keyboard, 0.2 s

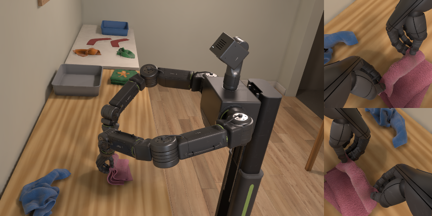R -158 887 1207, 52 85 -6, -81 47 -37, 4, tips 14 34 103, 16 51 105, 3 50 105, -11 46 103, -24 46 92. L -146 887 1108, 49 85 18, 87 -47 -16, 2, tips 15 -35 103, 16 -50 105, 3 -49 105, -10 -49 101, -23 -46 92. Base. Camera 964, 4 46 89, 100 -10 0

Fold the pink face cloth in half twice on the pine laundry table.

R> a10 f12 s2 l1 x4 L> a11 f12 s1 l1 x2
